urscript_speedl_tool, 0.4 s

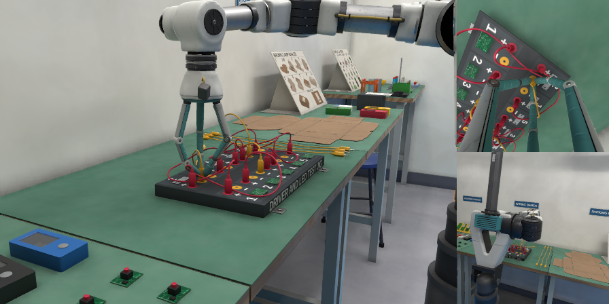R -53 253 837, 0 100 0, -92 0 39, 5, tips 0 -9 198, 7 6 198, -8 5 199. Base. Camera 1102, 0 25 97, 100 -1 0

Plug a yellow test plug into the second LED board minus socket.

speedl(in_tool([0.001, 0.001, -0.008, 0.00, 0.00, 0.00]), a=5)
rq_move(223)
set_thumb([0.000, -0.013, 0.009])
set_index([0.021, 0.010, 0.016])
set_middle([-0.019, 0.011, 0.016])
set_base([0.000, 0.000, 0.000])
